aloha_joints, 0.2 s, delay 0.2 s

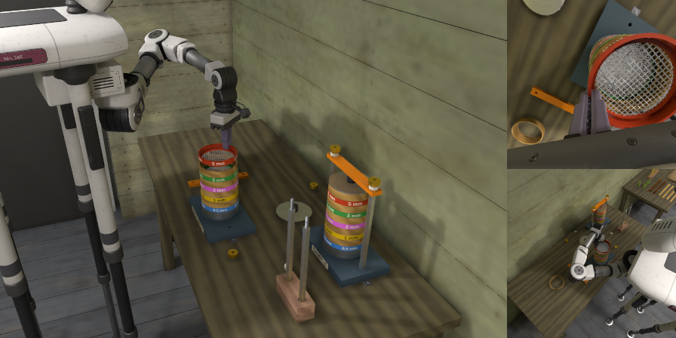R joints -52 109 80 137 70 83 -26, 540 -107 1010, 0 0 -100, -86 -51 0, 2. Torso joints 664. Base. Camera -88 -1309 1673, 45 75 -49, 85 -52 0
[-0.914, 1.896, 1.399, 2.389, 1.226, 1.447, -0.448, 0.02, 0.664, 0.000, 0.000, 0.000]

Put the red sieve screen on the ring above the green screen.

[-0.912, 1.892, 1.411, 2.391, 1.237, 1.440, -0.450, 0.00, 0.664, 0.000, 0.000, 0.000]
